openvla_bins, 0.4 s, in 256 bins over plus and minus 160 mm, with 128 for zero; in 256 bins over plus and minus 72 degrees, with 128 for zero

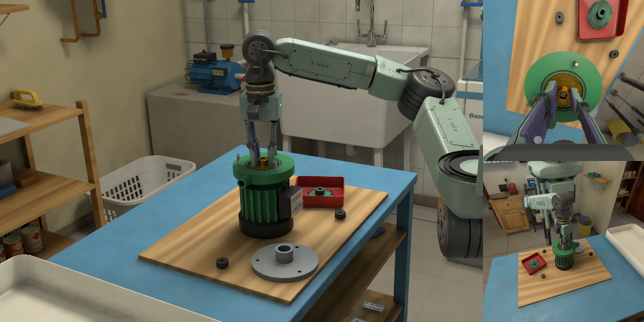R 49 -9 1351, 5 93 36, 97 4 -25, 22. Base. Camera 676, -6 -93 -37

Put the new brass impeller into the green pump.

128 126 127 128 128 128 69 128 128 128
